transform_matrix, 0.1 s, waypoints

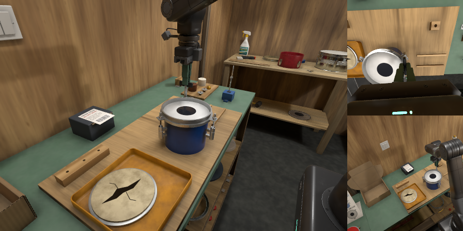R 587 -156 1014, 0 0 -100, 12 -99 0, 7. Base. Camera 269 395 1230, 48 -72 -49, -82 -57 2
matrix: 0.993 0.120 0.000 0.587 0.120 -0.993 0.002 -0.156 0.000 -0.002 -1.000 1.014; gripper: 0.007
base: 0.000 0.000 0.000

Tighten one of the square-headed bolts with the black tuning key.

matrix: 0.984 0.176 0.002 0.587 0.176 -0.984 -0.002 -0.156 0.002 0.002 -1.000 1.020; gripper: 0.001
